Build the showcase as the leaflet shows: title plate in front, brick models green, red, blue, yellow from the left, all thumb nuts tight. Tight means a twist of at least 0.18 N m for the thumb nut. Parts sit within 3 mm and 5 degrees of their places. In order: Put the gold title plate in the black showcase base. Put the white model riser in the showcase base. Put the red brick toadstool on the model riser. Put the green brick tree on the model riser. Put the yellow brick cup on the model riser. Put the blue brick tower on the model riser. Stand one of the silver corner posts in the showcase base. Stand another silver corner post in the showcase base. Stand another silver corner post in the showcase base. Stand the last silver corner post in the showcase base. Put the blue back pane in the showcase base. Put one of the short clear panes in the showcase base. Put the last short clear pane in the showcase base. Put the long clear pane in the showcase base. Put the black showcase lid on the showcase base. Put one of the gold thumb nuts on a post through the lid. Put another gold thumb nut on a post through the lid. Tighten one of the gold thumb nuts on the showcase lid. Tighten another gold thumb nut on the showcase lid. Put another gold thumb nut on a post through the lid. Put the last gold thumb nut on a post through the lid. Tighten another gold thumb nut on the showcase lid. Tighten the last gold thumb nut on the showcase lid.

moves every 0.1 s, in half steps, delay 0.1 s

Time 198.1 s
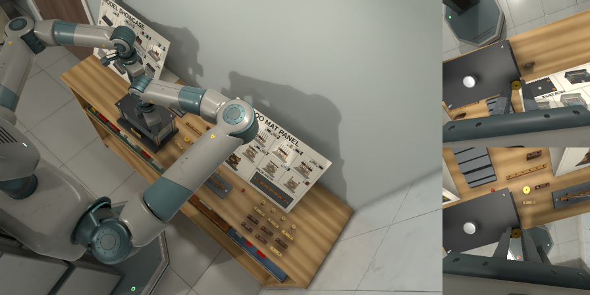C563 R455750390500600500543500410025e525660348 L432750442500600500436500577024e348690446

R498498500500552502500e496490499 L501498496500552500500
R498498500500550502500 L499498496500550498500
hold
L499498496
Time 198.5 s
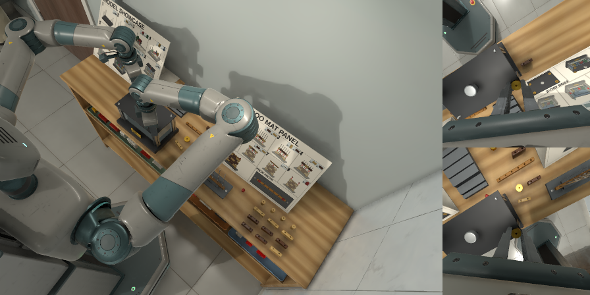C563 R455750390500600500521500402024e524658348 L432750441500600500455500589024e348691446

R498496500502502500500
hold
hold
R498496500502528500500 L499498496498530500500
R498496500502552500500 L499498496498552500500
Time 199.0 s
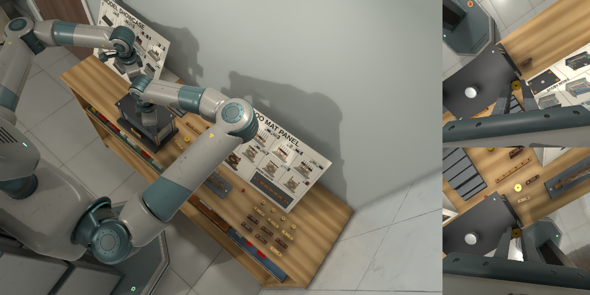C563 R455750390500600500519500402024e524658348 L432750441500600500457500590024e347691446

R498496500502550500500 L499498496500550500500
hold
R498498502500512502500 L499498496500512500500
hold
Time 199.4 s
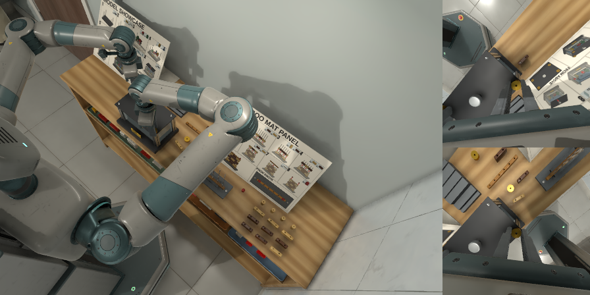C563 R455750390500600500496500400025e523657348 L432750441500600500479500598024e348691446

hold
L499498496500458500514e502492500
L499498496500414500510
L500498498500382500500
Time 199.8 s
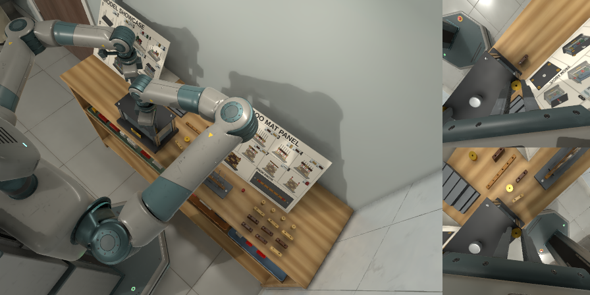C563 R455750390500600500494500400025e523657348 L432750441500600500476500597038e348691446

L500498500500372500500
L500498500500370500500
L500498500500370500500
L500498498500370500500
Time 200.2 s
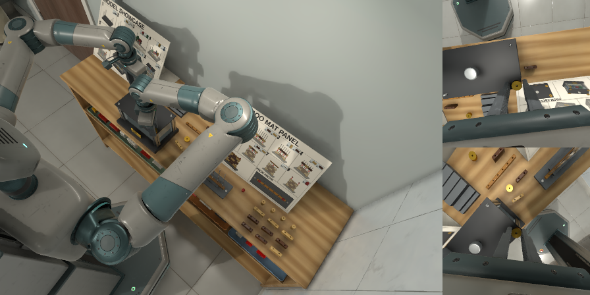C563 R455750390500600500494500400025e523657348 L432750441500600500417500555034e348690446

L500498498500370500500e500496500
L500498498500370500500
L500498498500370500500
L500498498500370500500
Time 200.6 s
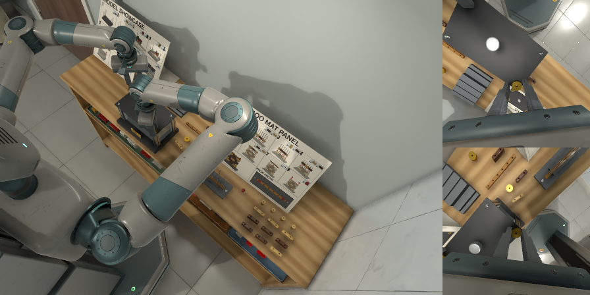C563 R455750390500600500494500400025e523657348 L432750441500600500402500481034e348689446

R500498502502500500500 L500498498500384500500
L498498498500458500500
L498500498500542500485e500498500
L500500498500604500500
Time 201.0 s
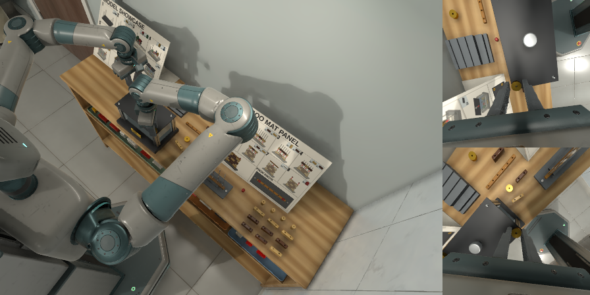C563 R455750390500600500494500400025e523657348 L432750441500600500433500426034e348689446

L500500498500626500500
L500498498500634500500
L500498500500634498491
L500498500500634498500
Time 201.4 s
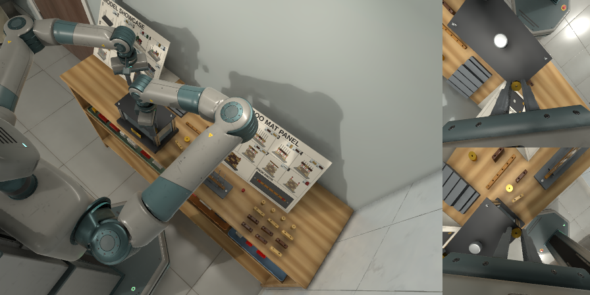C563 R455750390500600500494500400025e523657348 L432750441500600500401500483025e348689446

L502498500500628500500
L502498500500592500500
L502498498
L501498496500518500490
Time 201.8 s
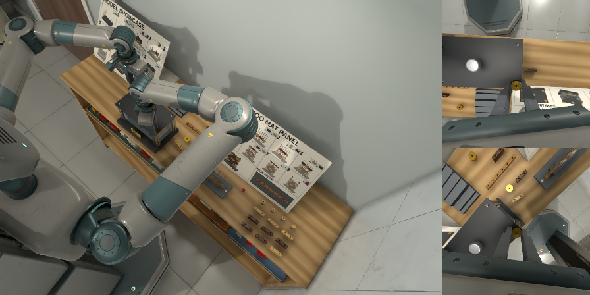C563 R455750390500600500494500400025e523657348 L432750441500600500415500553026e348690446

hold
hold
L501498496500528500500e500496500
L501498496500552500500
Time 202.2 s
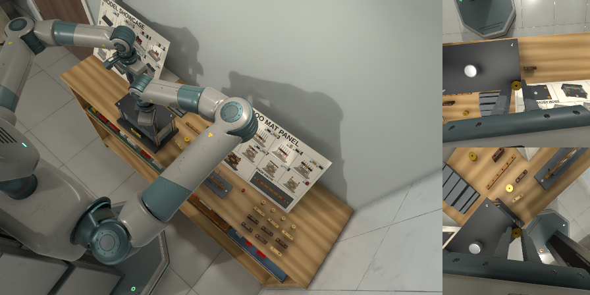C563 R455750390500600500494500400025e523657348 L432750441500600500419500559026e348691446

L502498498500550498500
L502498498
hold
L502498498500502500504
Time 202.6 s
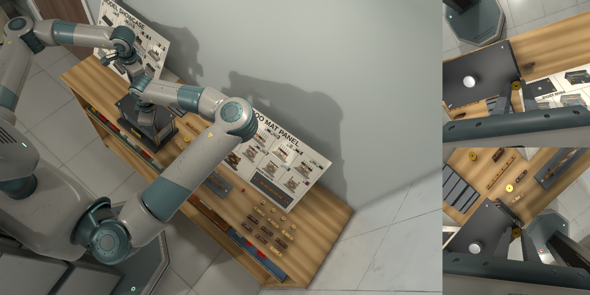C563 R455750390500600500494500400025e523657348 L432750441500600500436500577025e348690446

hold
hold
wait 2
L501498496500526500500
L501498496500550500500
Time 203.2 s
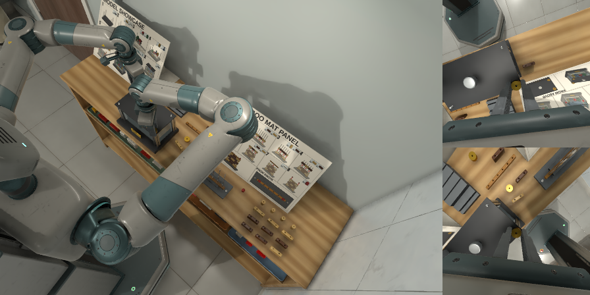C563 R455750390500600500494500400025e523657348 L432750441500600500437500578025e348690446

L501498496500548500500
hold
hold
hold
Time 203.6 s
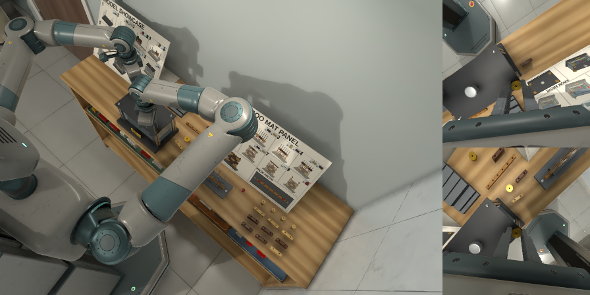C563 R455750390500600500494500400025e523657348 L432750441500600500456500590025e348690446

hold
L501498496500530498500
L501498496500554498500
L501498496500552500500
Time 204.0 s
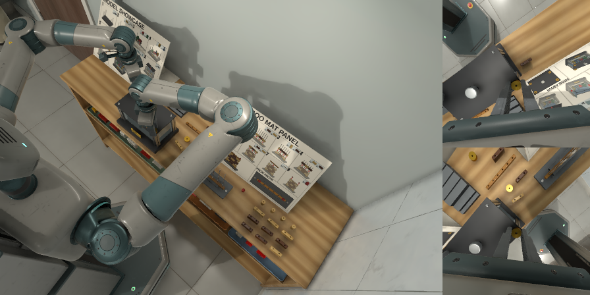C563 R455750390500600500494500400025e523657348 L432750441500600500460500592025e348690446

hold
hold
L499498496
hold
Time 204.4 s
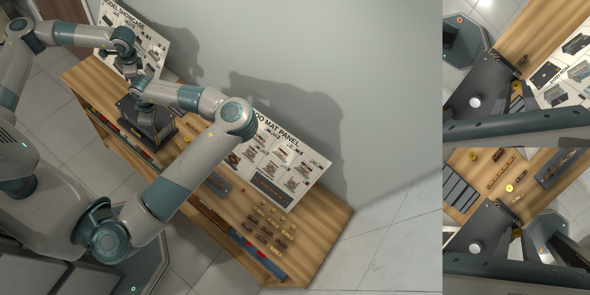C563 R455750390500600500494500400025e523657348 L432750441500600500481499598026e348691446

R500498502502500500515 L499498496498502498515
R500498502502500500511 L499498496498502500511
L500498498500500500500
hold
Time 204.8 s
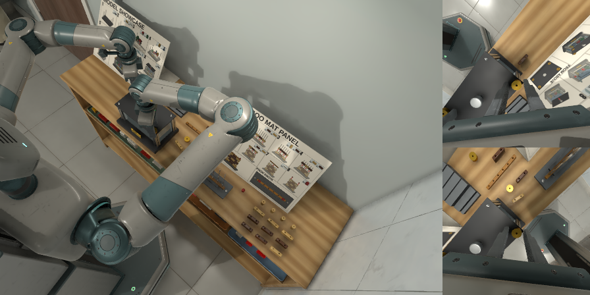C563 R455750391500600500494500400038e523657348 L432750441500600500482500598037e348691446

R499498496
hold
hold
hold
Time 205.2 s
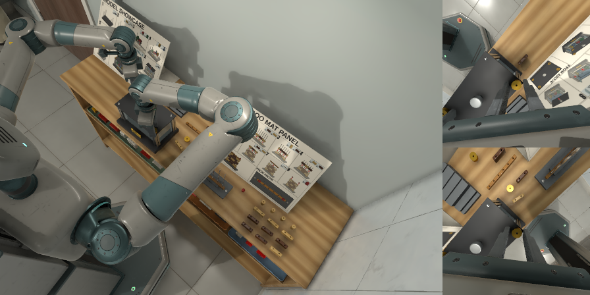C563 R455750391500600500494500400036e523657348 L432750441500600500482500598037e348691446

R502494498500498500500 L500494498500498500507
R511470494500490500500 L505472493500488500500
R529446489500480500500 L516450485500470500500
R567448479500462500500 L537446469500444500500
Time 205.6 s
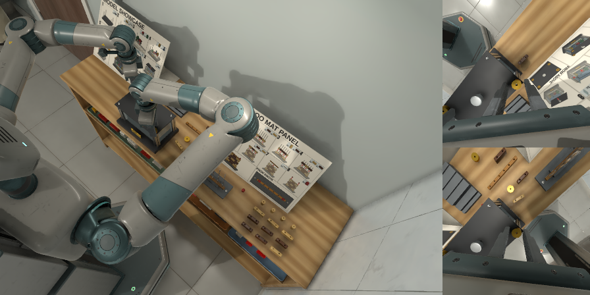C563 R456748390500600500497500400036e524656347 L433748441500600500478500598044e348690446

R606468466500444500500 L557460454500420500500e560466494
R631494458500434500500 L572482443500404500500e576476491
R639510456500428500500 L577496440500398500500
R639516456500428498500e575546392 L575506439500396500500
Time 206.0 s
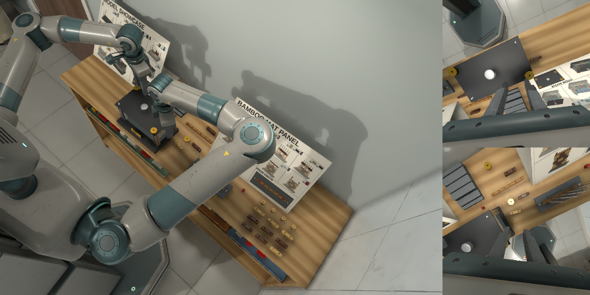C563 R474743385499600501529501404036e535657333 L442742434500600500436500577044e357684445

R637518457500428498500e565544392 L573508439500396500500
R637518457500428498500e557544391 L573510441500394500500
R637518457500428498500e549544392 L575510439500394500500
R637518457500428498500e540544398 L575510439500396500500
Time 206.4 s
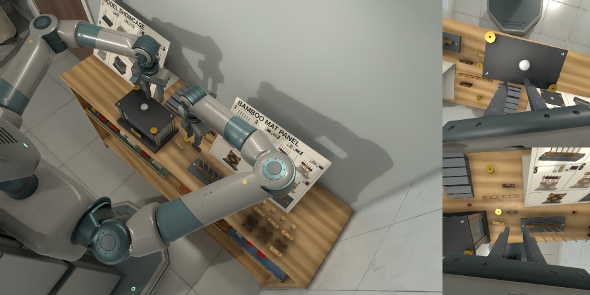C563 R498746378499600500567501426036e548665313 L456744424500600500403500524044e371683442

R637518459500428498500e532542403 L575510439500396498500
R635518457500426498500e525540409 L573510441502396498500
R633518459500428498500e519534418 L571510441502396498500
R623516461500434498500 L571512441500396500500
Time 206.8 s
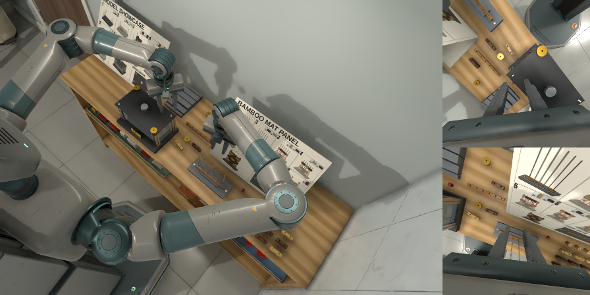C563 R522750371499600500592501461036e554672295 L469746413500600500407500462044e386682438

R610512465500442498500 L572516443500396498500
R585510474500454498500 L568530446500396498500
R560506482500466498500 L559546452502398498500
R533502488 L542572462502414500500
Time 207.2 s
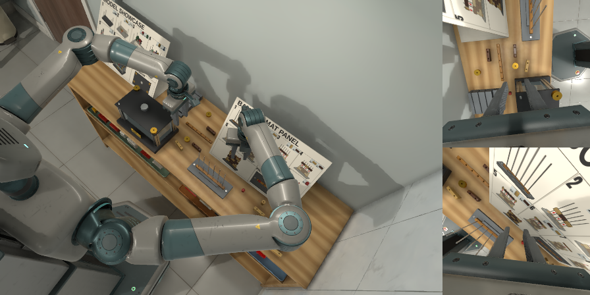C563 R541752366499600500600501493036e556677283 L482750404500600500447500415044e400683431

R513498496502492498500 L527592477500434500500
L512604488500460498500
R496498501 L503602495
L498584498
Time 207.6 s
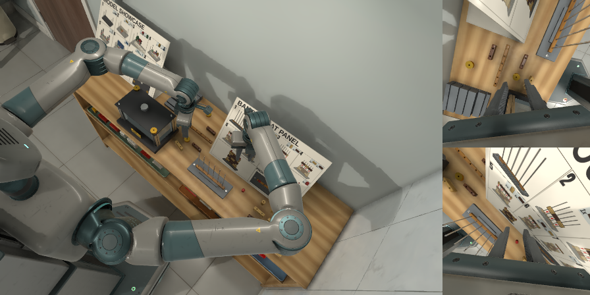C563 R544753365500600500600500499036e556678281 L487766400499600500482499402044e407691427

L498562498
L498534498
hold
hold
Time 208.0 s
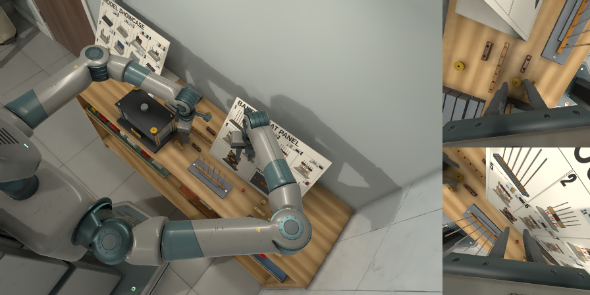C563 R544753365500600500600500499036e556678281 L487776400500600500483500401044e407698427

hold
hold
hold
R496496501 L496498501
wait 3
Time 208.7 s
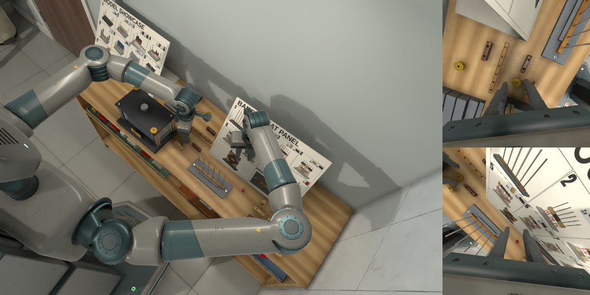C563 R544753365500600500600500499036e556678281 L487777400500600500483500401044e407699427

hold
L496516499
L494534499
L494540499
L494532499
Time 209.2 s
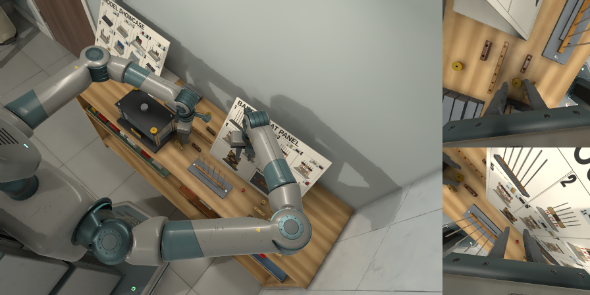C563 R543753365500600500600500499036e556678281 L487779400500600500483500401044e407700427

L496518499
L498508498502500500477
hold
hold
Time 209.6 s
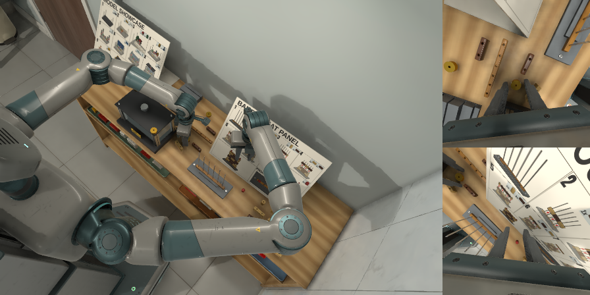C563 R543753365500600500600500499036e556678281 L486784400500600500483500401029e407703427

hold
L498492500
L498462500500500500495
R496492499 L498426500
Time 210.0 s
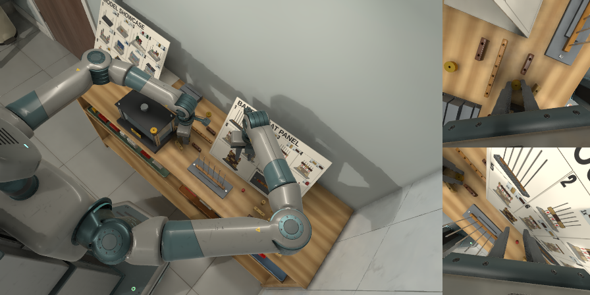C563 R543753365500600500600500499036e556678281 L486783400500600500483500401024e407703427

R496460499 L498390498
R494424503500496500508 L496370499500498500500
R486394525500472500500e491454530 L492362499498488500500
R472388551500444500500 L484366503498472500500
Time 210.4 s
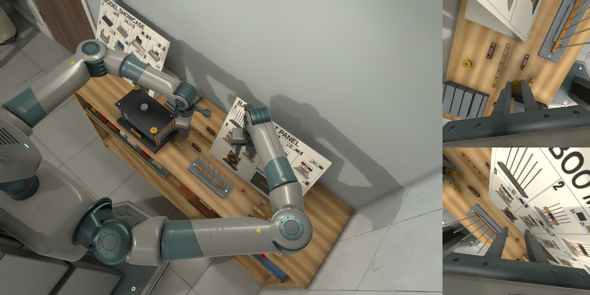C563 R543745366500600501600500501044e556676281 L487765400500600501484501401024e406693428

R456408587498420498500 L461388511500446500500
R444436611498408498500 L439414520500420500500
R436460628500402500500 L417442526500402500500
R433470633500402500500e461482640 L404464530498396500500
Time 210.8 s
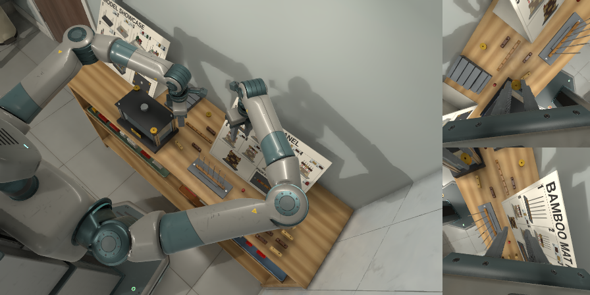C563 R536730381500600500589500546044e553668295 L480746402501600500519500402024e401681430

R433476633500400500500e452486640 L397478529500394502500
R433476633502400500500e443486641 L395484530500394502500
R433476633502402500500e436496638 L394486532500394502500
R433478635502402500500e426500638 L394488532498394502500
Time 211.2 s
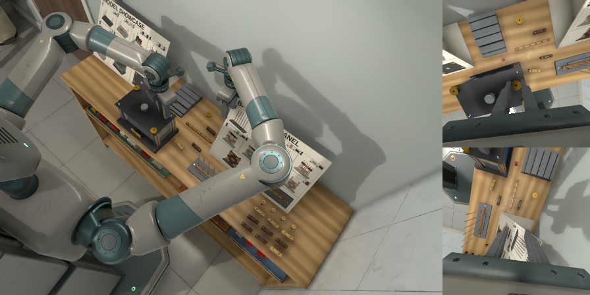C563 R525726404499600499547501588044e545665319 L463742407501600501573500432024e385676437

R433486635502402500500 L394488532498396500500
R435502631502404500500 L394488532500396500500e396478519
R446544602502416500500 L394488532500394500500e395476514
R463588571502432498500 L393486530500394502500
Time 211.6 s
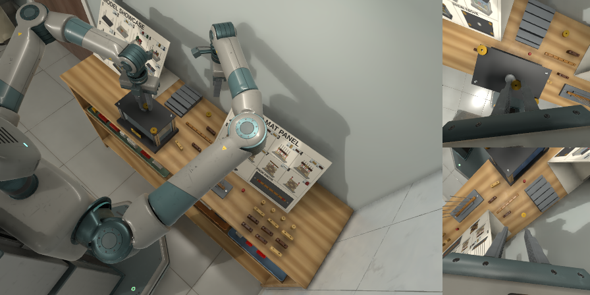C563 R514725427499600499491501600044e532665342 L444741413501600501599499489024e367672442

R482626536502458498500 L395486530498394502500
R494642515504480499500 L399490529498396502500
R500648502 L403502528500398502500
R501648496 L411514525500404502500
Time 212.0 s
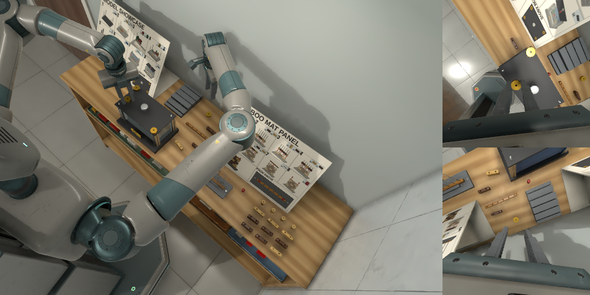C563 R510746434500600499467501594044e527676351 L426739419501600500586500550024e347669443

R499638496 L434528517500430502500
R499624496 L463534510500460500500
R500596498 L486528502500484500500
R502570498
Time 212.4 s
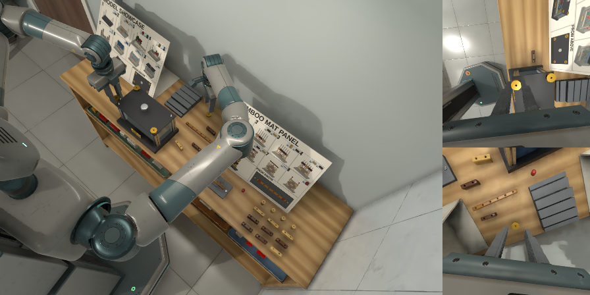C563 R510770434500600500467500594044e528690352 L416744422500600500561500579024e334671443

R502538498
hold
hold
hold
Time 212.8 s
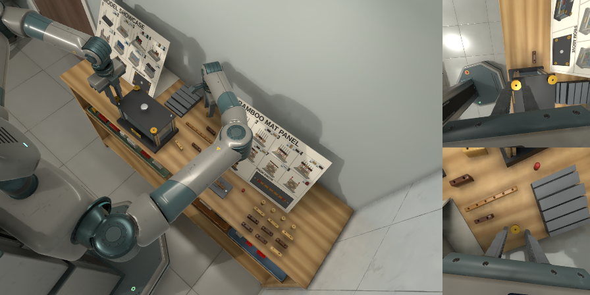C563 R510777434500600500467500594044e528695352 L416745422500600500560500580024e334672443

hold
L500498498
R499498496
R501498496 L502498498
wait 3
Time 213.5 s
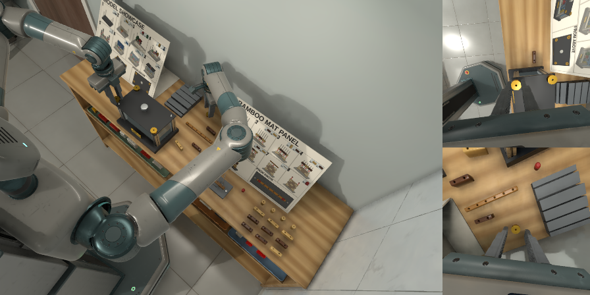C563 R510777434500600500467500594044e528695352 L416745422500600500560500580024e334672443

hold
R499516496 L501506496
R499532494 L505512495
R499538494 L506516497
R499530496 L504514497
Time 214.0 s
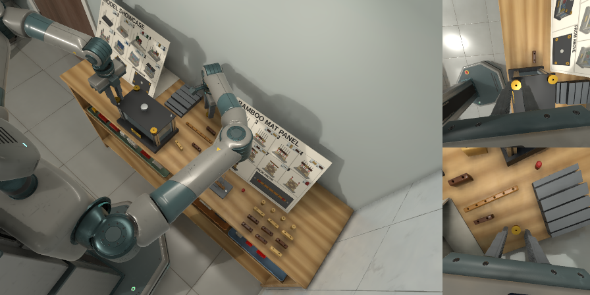C563 R510780434500600500467500594044e528697352 L416746422500600500560500580024e334673443

R499518496 L500514498
L497514496
R500500498 L498510498
L500506498
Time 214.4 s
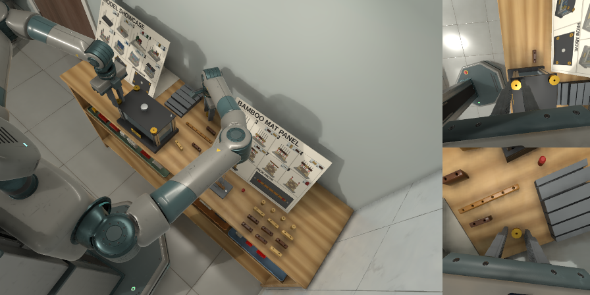C563 R510784433500600500467500594044e528699352 L417749422500600500560500580024e335674443

hold
R500498498500500500476
hold
hold
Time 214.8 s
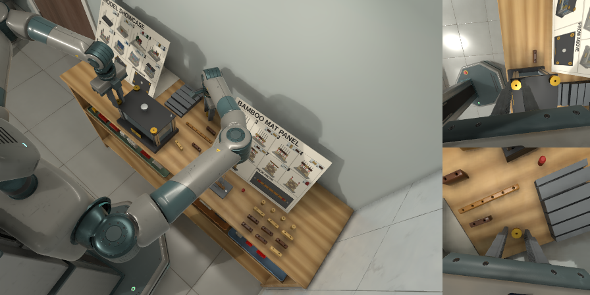C563 R510784433500600500467500594029e528699352 L417750422500600500560500580024e335675444

hold
hold
R500498498500500500494
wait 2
R497462496500494500500e497476507
R493428495500484500500
R480398487500454500500
